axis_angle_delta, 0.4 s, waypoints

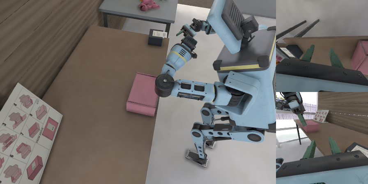R 534 -216 915, 27 96 -8, 92 -24 30, 44. L 471 37 912, 36 -22 -91, 8 97 -21, 50. Base. Camera 192 1047 1762, 29 -57 -77, -85 -52 6

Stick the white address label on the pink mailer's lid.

right position: 4.0 -4.6 0.0; rotation: 0.30 0.95 -0.12 40.4
left position: 0.0 0.0 -0.1; rotation: -0.15 0.11 0.98 0.5
base: 0.0 0.0 0.0
